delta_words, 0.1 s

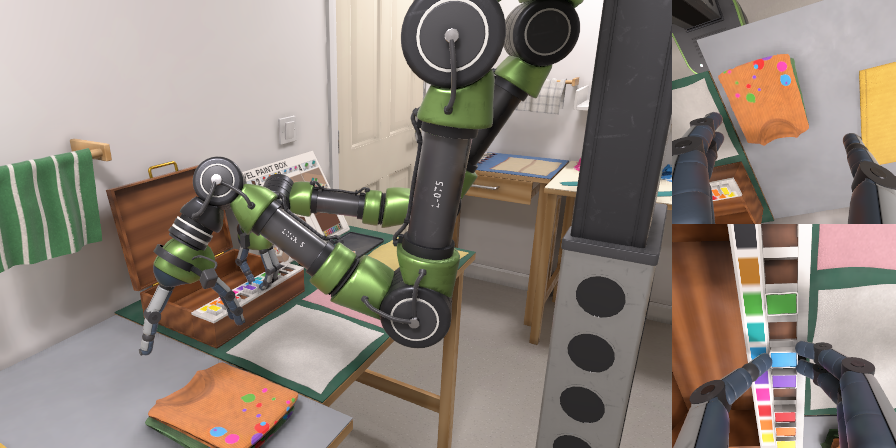R -198 554 1136, 0 100 0, 87 0 -50, 24, tips 0 -21 145, 12 21 146, -12 20 146. L -233 431 715, 0 100 0, -80 0 -60, 126, tips 0 75 145, 12 -74 147, -12 -74 147. Base. Camera 640, -1 34 94, 100 2 0

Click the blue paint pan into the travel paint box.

R right 1 down 3 close 15t500514495i500487496m500487496 L right 0 tipaway 0 B500500500
